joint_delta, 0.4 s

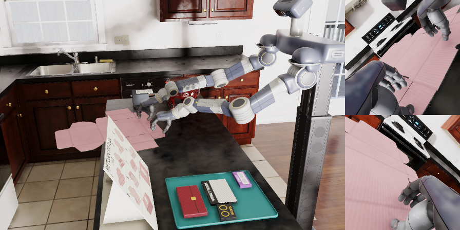R joints 19 63 -61 34 27 -33 31, 783 -249 36, 27 -3 -96, 96 -11 27, 36, tips 15 20 124, 21 71 126, 4 72 125, -12 71 122, -28 74 109. L joints 1 63 -80 48 18 -35 57, 703 -63 38, 33 -10 -94, -89 29 -34, 37, tips 15 -19 124, 21 -70 125, 4 -71 125, -12 -72 122, -28 -76 109. Torso joints 675. Base. Camera 758 1514 750, -8 -93 -37, -100 9 -2

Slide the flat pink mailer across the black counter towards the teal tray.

R496496501490496510502486t500506500i500490500m500492500r500492500l500492500 L495491503488486511508485t500493500i500509500m500508500r500508500l500508500 B500500500
